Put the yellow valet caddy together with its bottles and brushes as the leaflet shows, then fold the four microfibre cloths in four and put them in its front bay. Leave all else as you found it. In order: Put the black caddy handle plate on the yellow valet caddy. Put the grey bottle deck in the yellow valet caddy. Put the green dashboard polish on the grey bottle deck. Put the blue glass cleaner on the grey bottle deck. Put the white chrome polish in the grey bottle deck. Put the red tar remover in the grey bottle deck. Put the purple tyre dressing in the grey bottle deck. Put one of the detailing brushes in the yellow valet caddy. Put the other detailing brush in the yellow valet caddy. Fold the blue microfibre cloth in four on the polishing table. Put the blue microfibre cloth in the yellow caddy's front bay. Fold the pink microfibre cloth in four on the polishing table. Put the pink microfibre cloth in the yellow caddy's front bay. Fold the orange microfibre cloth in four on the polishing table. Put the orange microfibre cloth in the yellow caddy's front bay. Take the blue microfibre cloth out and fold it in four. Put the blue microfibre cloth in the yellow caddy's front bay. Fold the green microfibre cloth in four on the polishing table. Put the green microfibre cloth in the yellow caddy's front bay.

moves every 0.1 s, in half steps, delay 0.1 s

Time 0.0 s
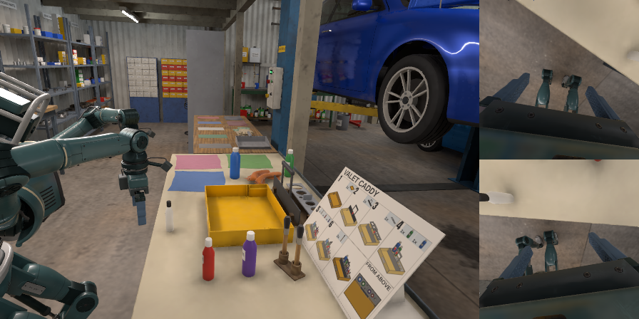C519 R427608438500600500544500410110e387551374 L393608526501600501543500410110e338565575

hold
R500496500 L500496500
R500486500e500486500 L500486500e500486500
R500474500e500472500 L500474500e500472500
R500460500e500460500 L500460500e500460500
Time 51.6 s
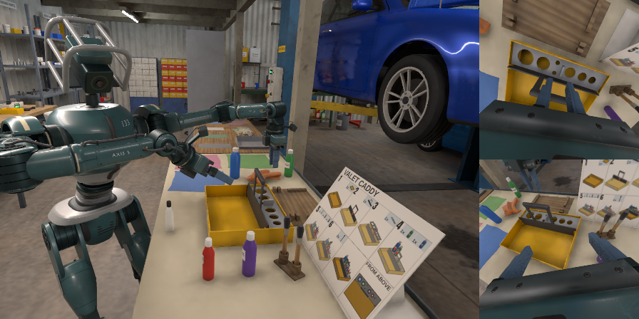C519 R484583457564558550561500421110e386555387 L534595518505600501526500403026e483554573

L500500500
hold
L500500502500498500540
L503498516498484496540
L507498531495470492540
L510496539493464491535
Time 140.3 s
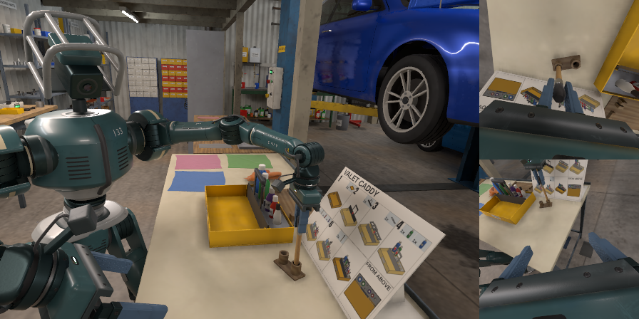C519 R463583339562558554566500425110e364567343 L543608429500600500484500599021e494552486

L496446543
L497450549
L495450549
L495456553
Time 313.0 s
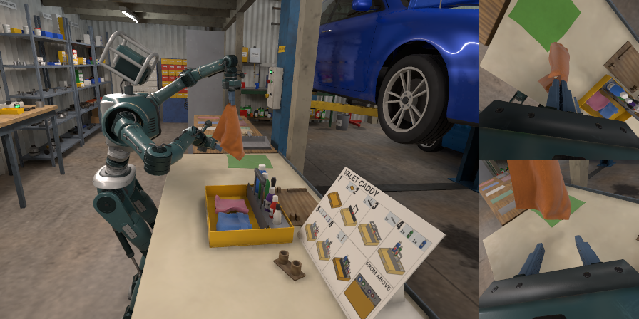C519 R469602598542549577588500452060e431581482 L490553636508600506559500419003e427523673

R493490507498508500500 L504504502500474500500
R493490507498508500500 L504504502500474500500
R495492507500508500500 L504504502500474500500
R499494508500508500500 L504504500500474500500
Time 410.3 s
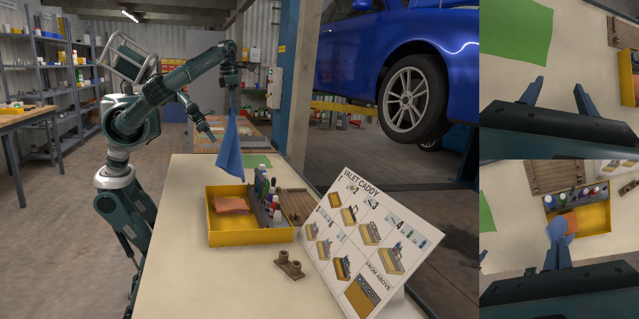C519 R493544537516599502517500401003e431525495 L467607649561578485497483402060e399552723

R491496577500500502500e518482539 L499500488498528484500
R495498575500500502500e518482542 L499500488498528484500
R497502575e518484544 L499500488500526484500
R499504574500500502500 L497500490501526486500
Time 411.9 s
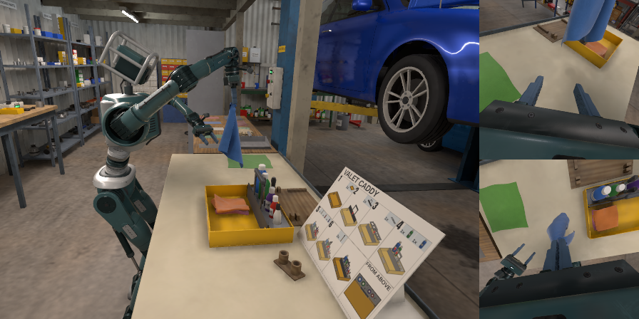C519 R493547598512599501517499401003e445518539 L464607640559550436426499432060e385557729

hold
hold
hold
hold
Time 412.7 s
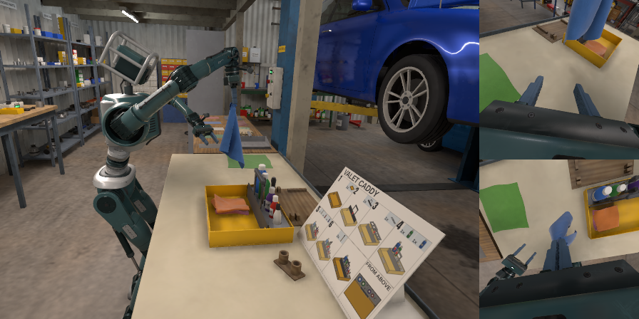C519 R493547598512599502517500401003e444518539 L464607640558550436426500432060e385556729

hold
hold
hold
hold
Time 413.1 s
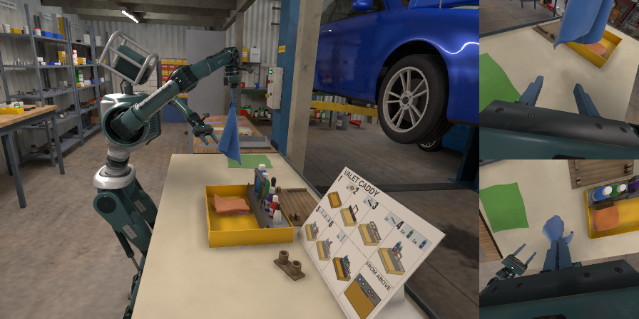C519 R493547598512599502517500401003e444518539 L464607640558550436426500432060e385556729

hold
hold
hold
hold
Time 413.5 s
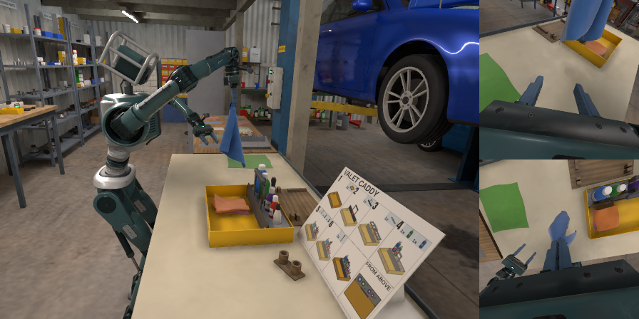C519 R493547598512599502517500401003e444518539 L464607640558550436426500432060e385556729

hold
hold
hold
hold
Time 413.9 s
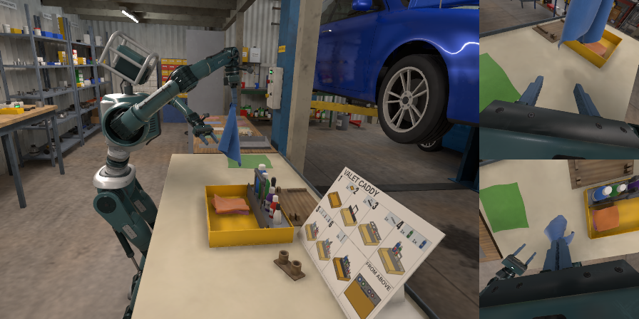C519 R493547598512599502517500401003e444518539 L464607640558550436426500432060e385556729

hold
hold
hold
hold
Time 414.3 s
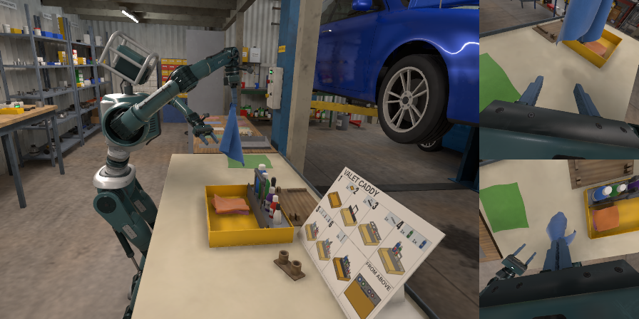C519 R493547598512599502517500401003e444518539 L464607640558550436426500432060e385556729

hold
hold
hold
hold
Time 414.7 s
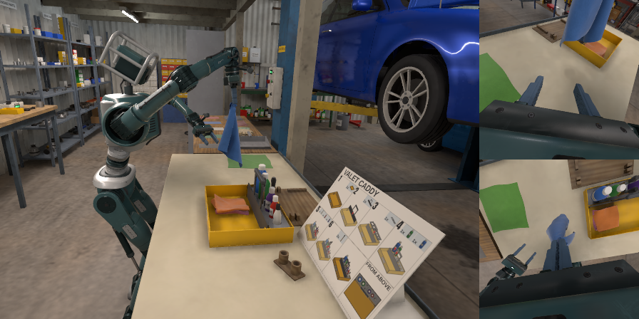C519 R493547598512599502517500401003e444518539 L464607640558550436426500432060e385556729

hold
hold
hold
hold
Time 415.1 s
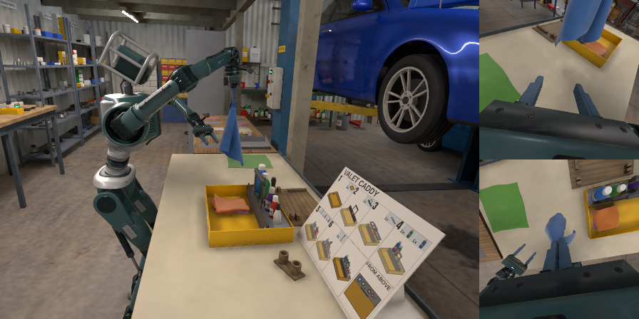C519 R493547598512599502517500401003e444518539 L464607640558550436426500432060e385556729

hold
hold
hold
hold
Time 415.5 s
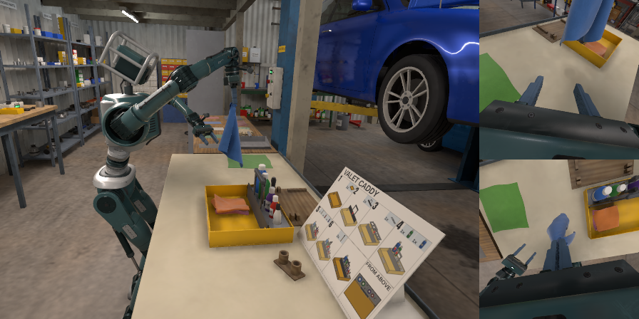C519 R493547598512599502517500401003e444518539 L464607640558550436426500432060e385556729

hold
hold
hold
hold
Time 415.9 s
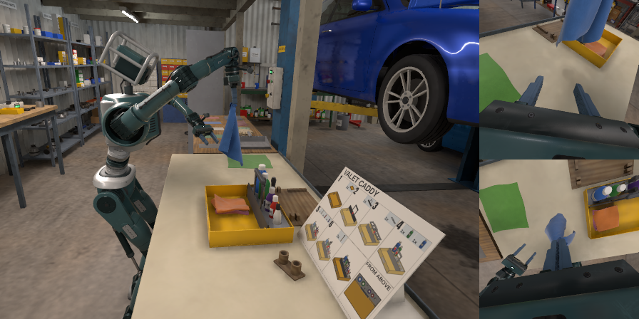C519 R493547598512599502517500401003e444518539 L464607640558550436426500432060e385556729

hold
hold
hold
hold
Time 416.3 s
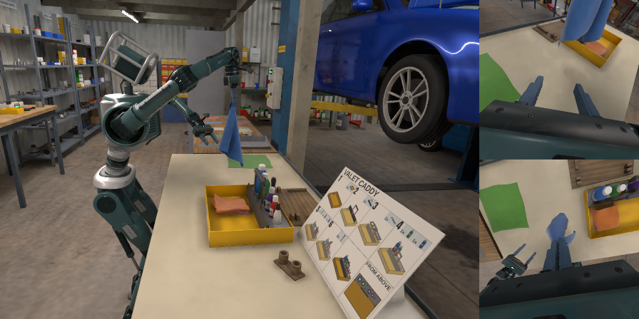C519 R493547598512599502517500401003e444518539 L464607640558550436426500432060e385556729

hold
hold
hold
hold
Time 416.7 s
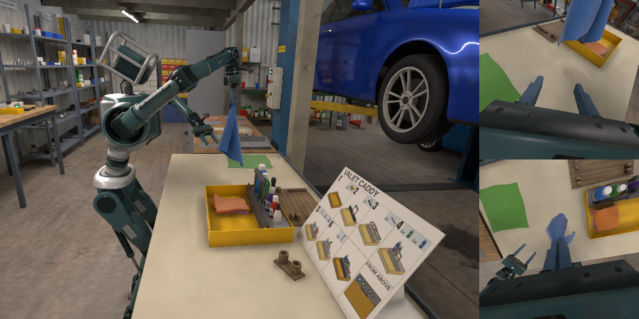C519 R493547598512599502517500401003e444518539 L464607640558550436426500432060e385556729

hold
hold
hold
hold
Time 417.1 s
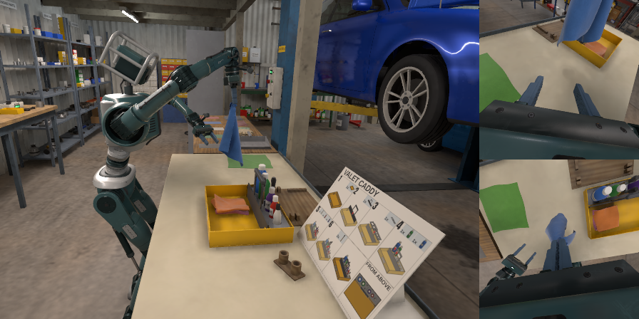C519 R493547598512599502517500401003e444518539 L464607640558550436426500432060e385556729

hold
hold
hold
hold
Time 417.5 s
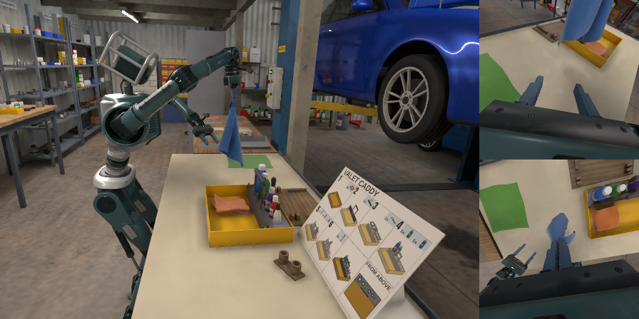C519 R493547598512599502517500401003e444518539 L464607640558550436426500432060e385556729

hold
hold
hold
hold
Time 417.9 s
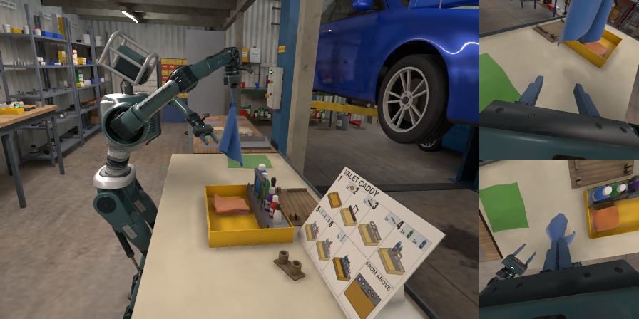C519 R493547598512599502517500401003e444518539 L464607640558550436426500432060e385556729

hold
hold
hold
hold
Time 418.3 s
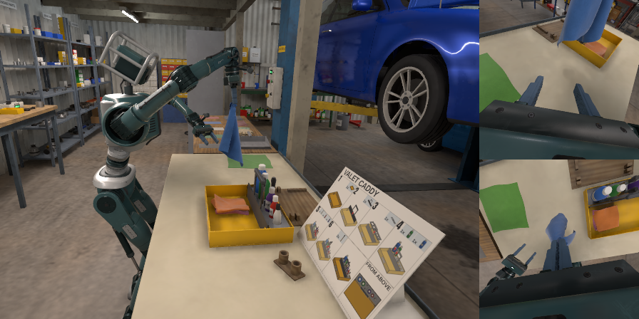C519 R493547598512599502517500401003e444518539 L464607640558550436426500432060e385556729

hold
hold
hold
hold
R502500500500510502500 L500498498500500500510
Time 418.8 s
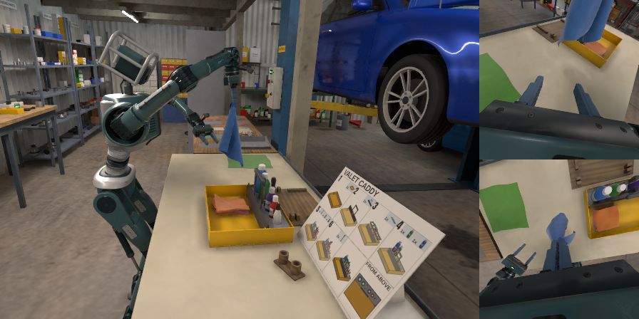C519 R493547598512599502517500401003e444518539 L464607640558550436426500432060e385556729

R502500500500518502500 L502496496
R502500500500522500500 L503496494500502498500
R504500500500522500500 L503496494498502498500
R504498500500522500500 L503496494
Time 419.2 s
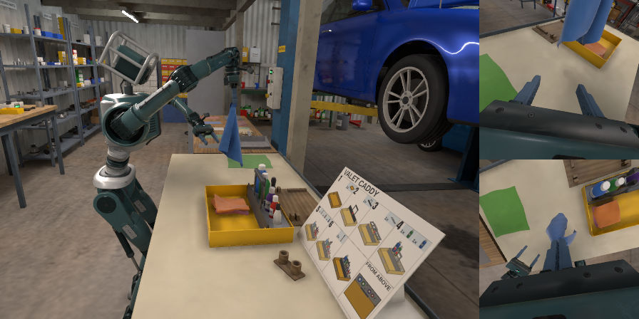C519 R493547598511599501506500400003e444518540 L465607639558550436426500433070e386556729

R502500500500522500500 L503498494
R502500500500522500500 L503498494500502500500
R502500500500524500500 L503496494
R504500500500524500500 L504494496500502498500
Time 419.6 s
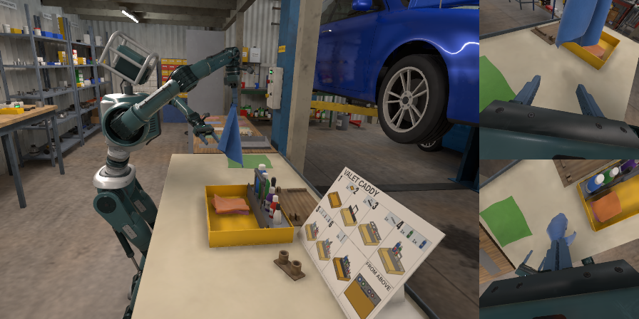C519 R494547598511599499490500400003e444517542 L465606638558549435425500434070e387556728

R504500500500522500500 L502496496
R502500500500522500500 L502496496498502498500
R502500500500522500500e495494511 L503498494
R502500500500522500500 L503496494
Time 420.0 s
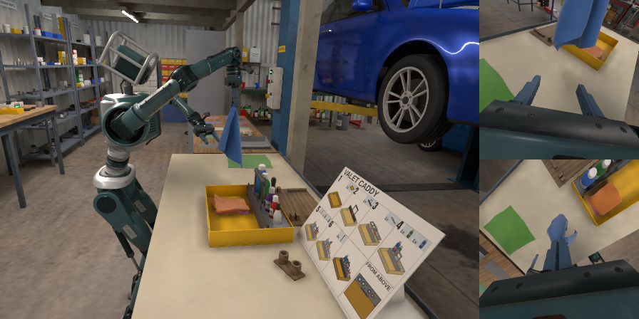C519 R494547598511599497474500403003e444517544 L466605637558548434424500434070e388556728

R504498502500522500500 L503496494
R504500500500522500500 L501496494500502498500
R504500500500524500500 L504498496
R502500500500524500500 L504496496498502500500
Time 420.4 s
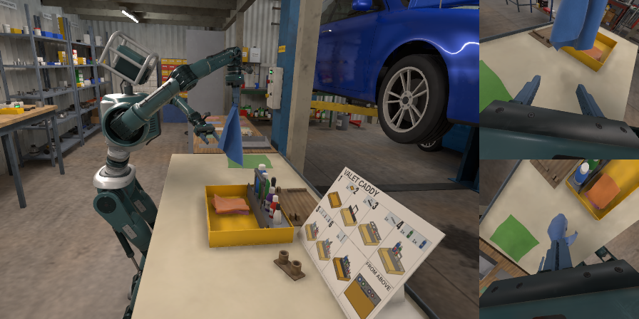C519 R495547598510599495459500409003e444517546 L466604635557547433424500435070e390556727

R502500502500522500500 L503496494
R502500500500522500500 L501496494
R502500500500522500500 L501498494500500498500
R502500500500522500500 L504496496498502498500
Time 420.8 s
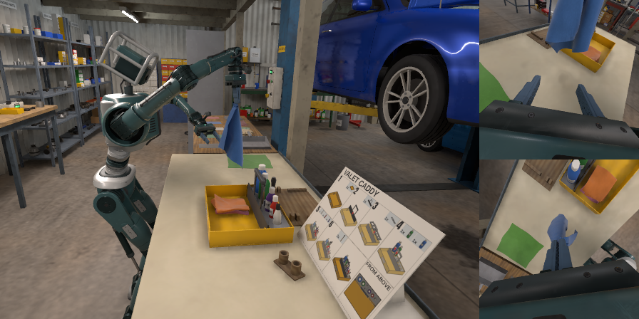C519 R496547598509599493444500417003e444517548 L467604634557547432423500436070e391555727

R502500500500522500500 L504496496
R502500500500514500500
hold
hold
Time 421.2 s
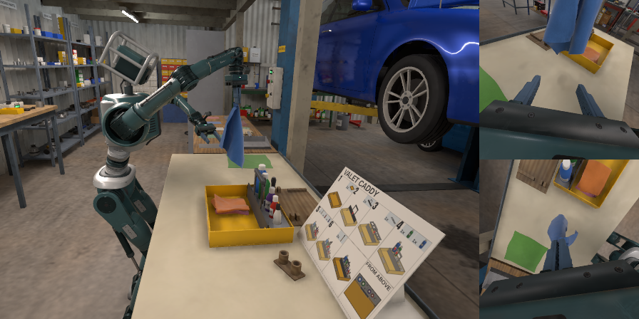C519 R496547598508599492433500426003e444517550 L467603633556546431423500436070e392555727

hold
R500500500
hold
hold
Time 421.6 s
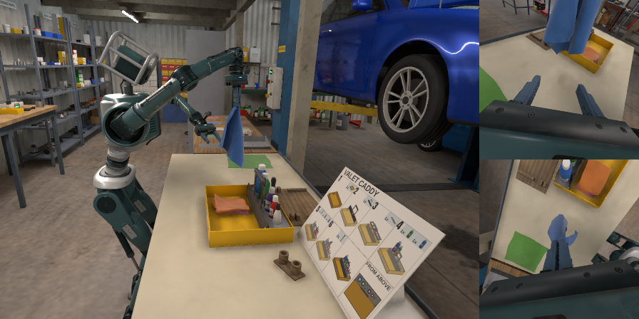C519 R496547598508599492433500426003e444517550 L467603633556546431423500436070e392555727

hold
hold
hold
hold
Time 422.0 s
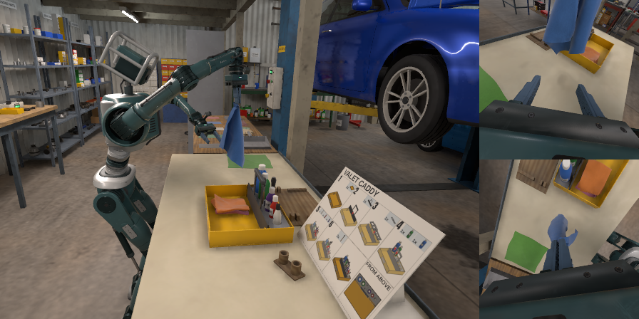C519 R496547598508599492433500426003e444517550 L467603633556546431423500436070e392555727

hold
hold
hold
hold
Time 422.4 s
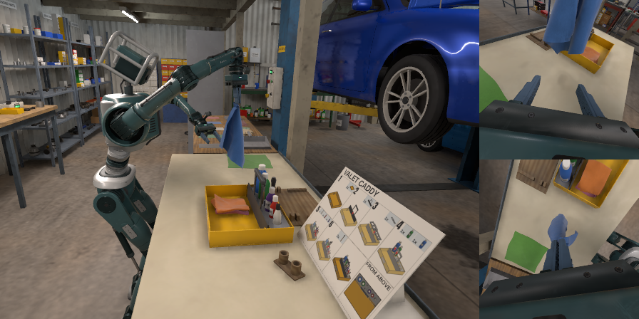C519 R496547598508599492433500426003e444517550 L467603633556545431423500436070e392555727

hold
hold
hold
hold
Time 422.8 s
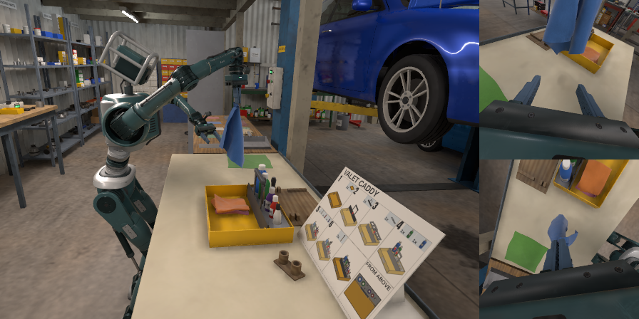C519 R496547598508599492433500426003e444517550 L467603633556545431423500436070e392555727

hold
hold
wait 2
R500496500e496490500 L500496500
R500484500e496478500 L500484500e500482500
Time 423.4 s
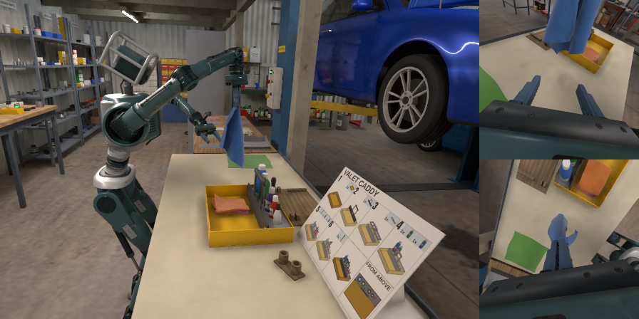C519 R496547598508599492433500426003e444517550 L467603633556546431423500436070e392555727

R500468500e498464500 L500466500e500466500
R500452500e500456502 L500452500e500452500
R500444500e498452504 L500444500e500444498
R500446500e498454504 L500446500e500444498
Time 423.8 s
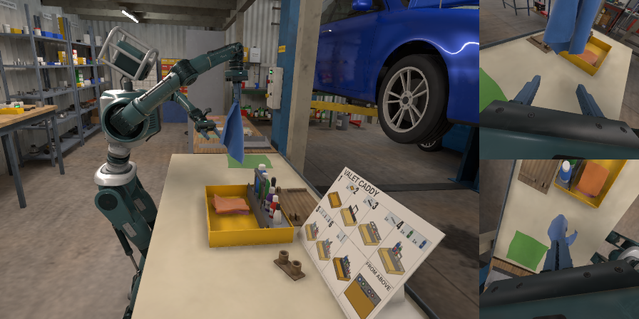C519 R496541598508599492433500426003e443511550 L468597633557545431423500436070e392549727

R500450500e498456504 L500452500e500450498
R500456500e500456500 L500456500e500456500
R500460500e500456498 L500460500e500460500
R500468500e501458492 L500468500e500468502
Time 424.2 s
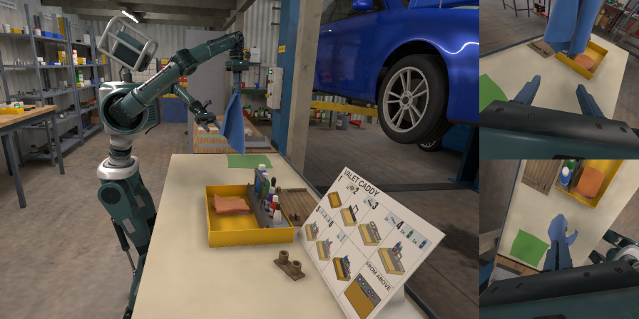C519 R496530598508599492433500426003e443501551 L467586633556546431423500436070e391538726

R500482500e503472492 L500482500e502482502
Le502494500
hold
hold
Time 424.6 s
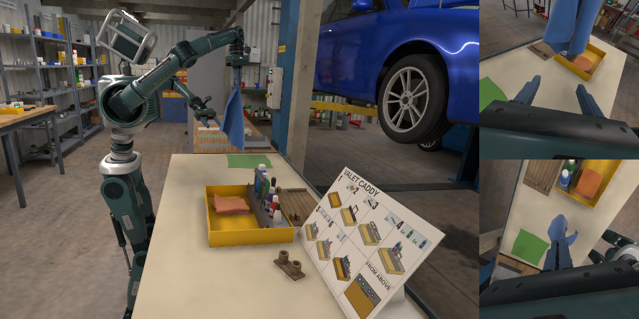C519 R496526598508599492433500426003e443495549 L467582633556546431423499436070e392533727

hold
hold
hold
L500500500
